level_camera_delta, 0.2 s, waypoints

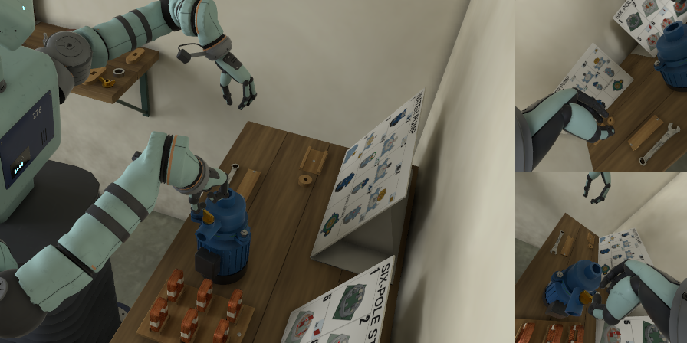R -37 693 669, 0 100 0, 72 0 69, 6, tips 15 26 91, 15 53 91, 6 37 63. L 2 670 977, 0 100 1, -93 0 36, 16, tips 13 -25 105, 18 -53 105, 3 -54 105. Base. Camera 938, 5 67 74, 100 -8 0

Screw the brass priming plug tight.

R499507500500495500501t500499500i500500500m500500500 L500500500500500500499t500500500i500500500m500500500
